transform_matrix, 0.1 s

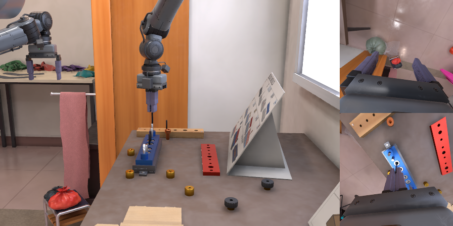R 292 -486 158, 0 0 -100, -43 -90 0, 5. L 457 -76 249, 0 0 -100, 0 100 0, 94. Base. Camera -973 -479 466, 97 -5 -25, -5 -100 0
right matrix: 0.903 -0.429 0.002 0.292 -0.429 -0.903 -0.003 -0.486 0.004 0.002 -1.000 0.158; gripper: 0.005
left matrix: -1.000 0.000 -0.001 0.457 0.000 1.000 -0.001 -0.076 0.001 -0.001 -1.000 0.249; gripper: 0.094
base: 0.000 0.000 0.000

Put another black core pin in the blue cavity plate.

right matrix: 0.957 -0.291 -0.002 0.246 -0.291 -0.957 0.004 -0.479 -0.003 -0.003 -1.000 0.149; gripper: 0.000
left matrix: -1.000 0.000 0.000 0.457 0.000 1.000 0.000 -0.076 0.000 0.000 -1.000 0.249
